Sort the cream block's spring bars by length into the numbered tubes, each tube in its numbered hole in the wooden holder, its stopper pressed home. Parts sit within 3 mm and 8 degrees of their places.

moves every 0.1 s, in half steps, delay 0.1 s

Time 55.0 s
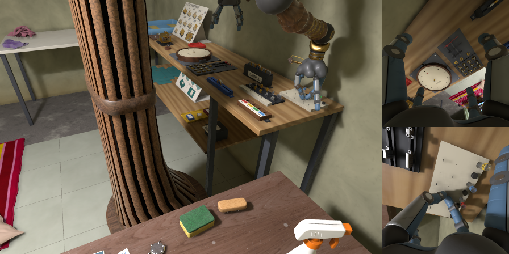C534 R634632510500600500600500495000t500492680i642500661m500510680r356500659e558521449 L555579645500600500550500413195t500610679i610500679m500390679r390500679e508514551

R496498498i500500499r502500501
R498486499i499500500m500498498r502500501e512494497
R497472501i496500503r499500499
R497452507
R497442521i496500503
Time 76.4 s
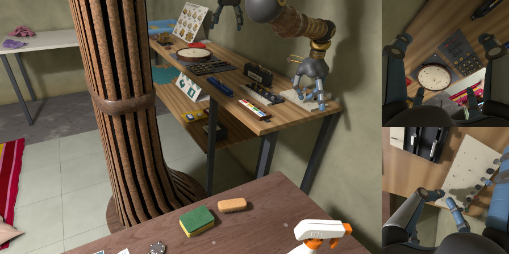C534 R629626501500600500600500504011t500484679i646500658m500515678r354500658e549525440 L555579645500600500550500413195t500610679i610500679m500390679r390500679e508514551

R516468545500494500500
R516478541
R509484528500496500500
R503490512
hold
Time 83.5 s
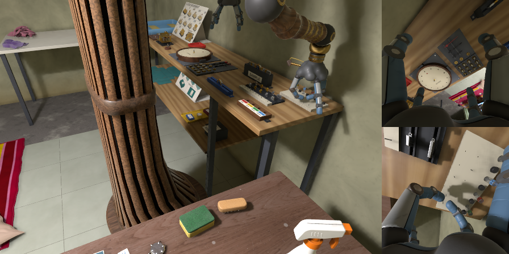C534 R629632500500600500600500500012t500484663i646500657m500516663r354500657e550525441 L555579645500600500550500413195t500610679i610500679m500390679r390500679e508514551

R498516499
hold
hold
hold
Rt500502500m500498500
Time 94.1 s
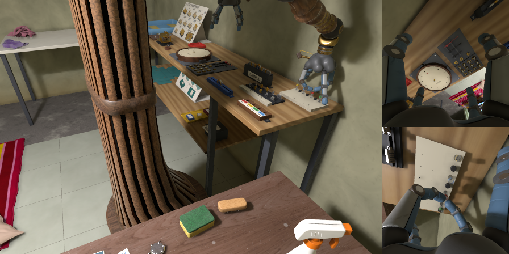C534 R644628515500600500600500491005t500487663i640500663m500512663r357500661e569513456 L555579645500600500550500413195t500610679i610500679m500390679r390500679e508515551

Rt500498500i504500496r497500497
Rt500499500i503500497
R496496500i503500498r496500496
R487492499500502500500r495500496
R476488495500504500500
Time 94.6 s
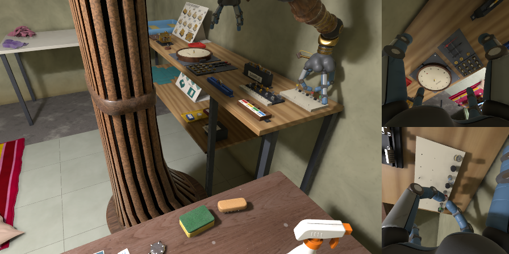C534 R644628515500600500600500491012t500485663i646500658m500516663r358500661e569513456 L555579645500600500550500413195t500610679i610500679m500390679r390500679e508515551

R452490493500508500500r497500497
R431498492500510500500
R423502490500510500500
R429504491500508500500i500500499
R445506494e467518487
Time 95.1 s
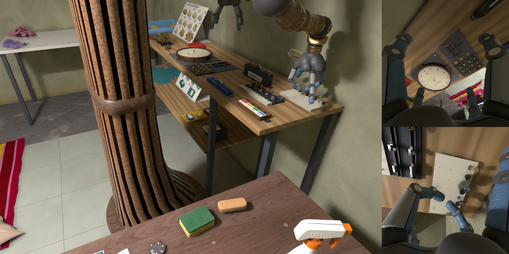C534 R629626513501600500599500483012t500485663i646500658m500516663r354500657e556522448 L555579645500600500550500413195t500610679i610500679m500390679r390500679e508515551

R462504496i501500499e484508492
R484502497i503500497e497502501
Ri503500497
R498498499i505500496
hold
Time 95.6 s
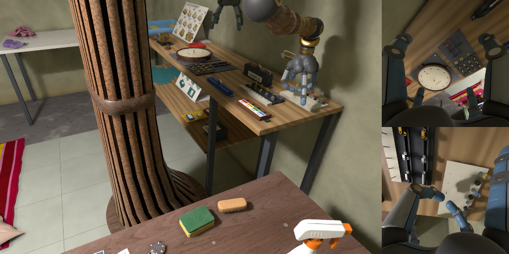C534 R623628513500600500598500483012t500485663i641500662m500516663r354500657e549526445 L555579645500600500550500413195t500610679i610500679m500390679r390500679e508514551

Ri505500496
hold
R496496500
hold
R496498498
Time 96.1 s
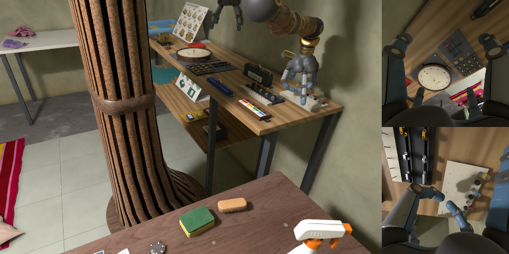C534 R623627513500600500598500483012t500485663i646500657m500516663r354500657e549526445 L555579645500600500550500413195t500610679i610500679m500390679r390500679e508514551

hold
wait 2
R498508499
R500522500
R501530503
R501534503
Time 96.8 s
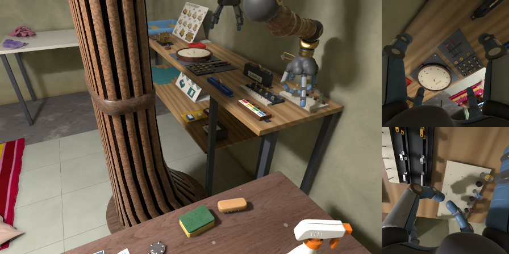C534 R623631513500600500598500483012t500485663i646500657m500516663r354500657e550526446 L555579645500600500550500413195t500610679i610500679m500390679r390500679e508514551

R499528502
R498518499
hold
hold
hold
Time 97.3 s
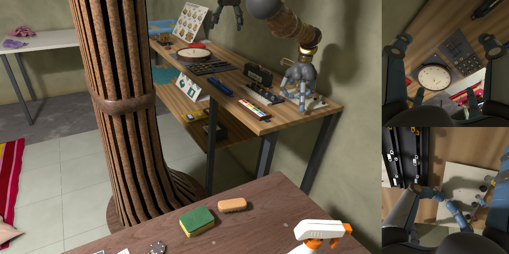C534 R624637513500600500598500483011t500485663i646500657m500516662r354500657e552524448 L555579645500600500550500413195t500610679i610500679m500390679r390500679e508514551

Rt500503500m500498500
Rt500505500m500495500
Rt500505500
Rt500505500m500495500
Rt500505500m500495500
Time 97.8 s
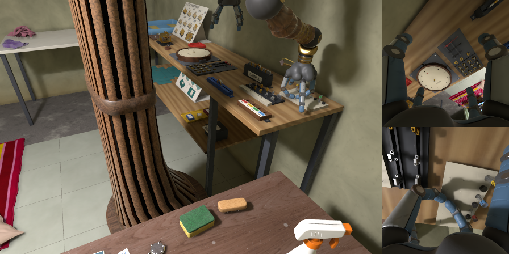C534 R624637513500600500598500483002t500490663i646500657m500512663r354500657e552525448 L555579645500600500550500413195t500610679i610500679m500390679r390500679e508514551

Rm500495500
Rt500500499i498500501m500499499r501500501
Ri497500503m500499498r504500503
Ri496500504r505500504
Ri496500504r504500504
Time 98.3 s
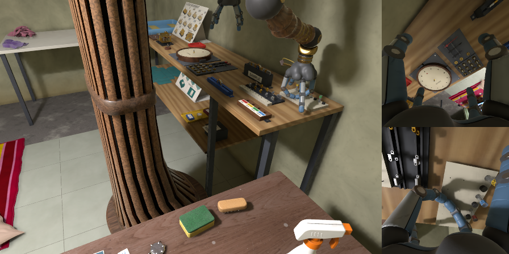C534 R624637513500600500598500483000t500491663i645500659m500510663r357500660e552525448 L555579645500600500550500413195t500610679i610500679m500390679r390500679e508514551

Ri498500501r503500502
hold
hold
R498488499
R498476499
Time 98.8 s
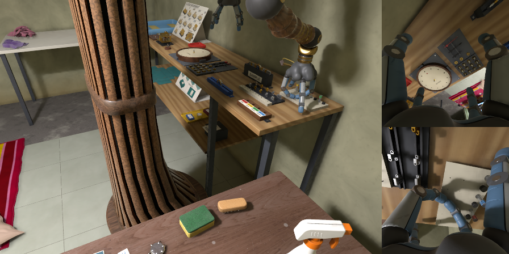C534 R624636513500600500598500483000t500491663i637500665m500510663r361500663e552525448 L555579645500600500550500413195t500610679i610500679m500390679r390500679e508514551

R500460500
R504450500
R531458504500496500500
R561474506499492502500e577458519
R574486508499490502500e589446533
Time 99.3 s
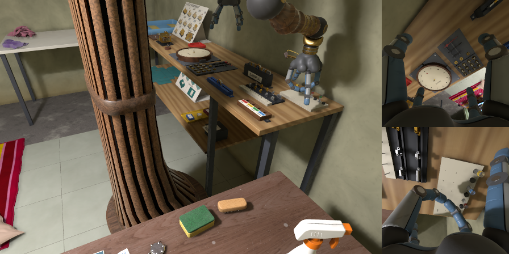C534 R629626513501600500599500485000t500491663i637500665m500510663r361500662e552524447 L554579645500600500550500413195t500610679i610500679m500390679r390500679e508514551

R572494507500490500500e575448542
R552498507e555458539
R531496504501496498500
R511494501
hold
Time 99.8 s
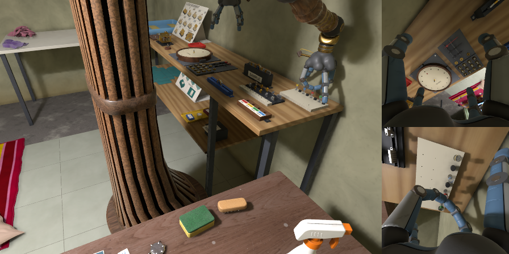C534 R644626515500600500600500491000t500491663i637500665m500510663r361500662e569513454 L555579645500600500550500413195t500610679i610500679m500390679r390500679e508515551

hold
hold
hold
hold
R497498501
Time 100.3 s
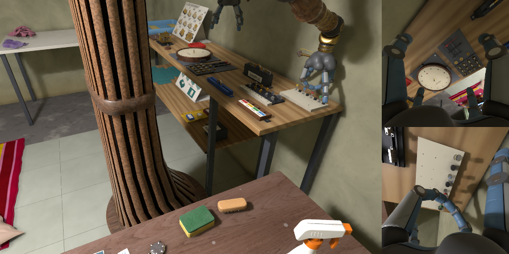C534 R644626515500600500600500491000t500491663i637500665m500510663r361500662e569513454 L555579645500600500550500413195t500610679i610500679m500390679r390500679e508515551

R497498501
hold
hold
hold
hold
R496506498
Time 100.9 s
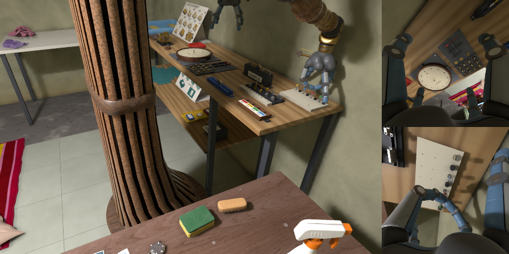C534 R644626515500600500600500491000t500491663i637500665m500510663r361500662e569513455 L555579645500600500550500413195t500610679i610500679m500390679r390500679e508515551

R495512497i504500496m500500499r500500501
R495508497i502500499m500500499
Rt500499500i501500500m500501500r501500500
Rt500498500m500501500r500500499
Rt500497500m500502500r500500499
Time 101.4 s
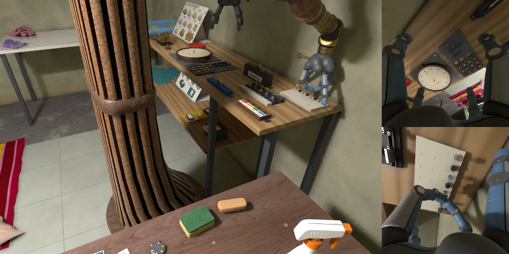C534 R644628515500600500600500491000t500491663i637500665m500510662r361500663e569513456 L555579645500600500550500413195t500610679i610500679m500390679r390500679e508515551

Rt500497500m500503500
Rt500495500i505500496m500504500r497500498
Ri507500494r496500497
Ri506500495r496500497
Ri505500495r496500497
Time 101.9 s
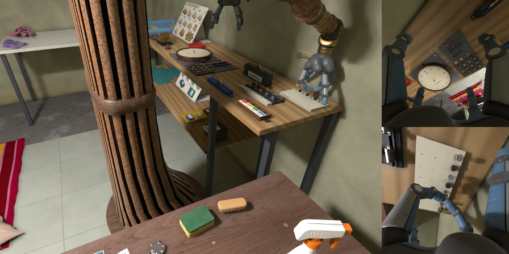C534 R644628515500600500600500491010t500485663i639500664m500514662r358500661e569513456 L555579645500600500550500413195t500610679i610500679m500390679r390500679e508515551

R495496497
R490490489500498500500i505500496
R485488475500494500500i503500497
R473492454500488500500
R460498435500484500500i505500496
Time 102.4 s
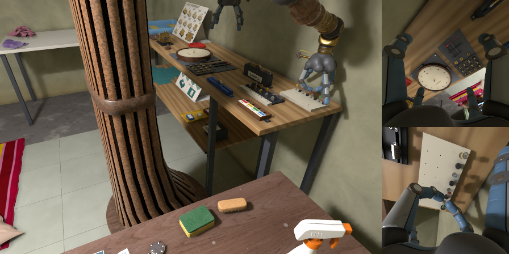C534 R642626511500600500600500495011t500484663i640500663m500515662r354500658e567515452 L555579645500600500550500413195t500610679i610500679m500390679r390500679e508515551

R454502428500486500500
R455504430500490500500i507500494e451528453
R466504446
R479504466
R487502485
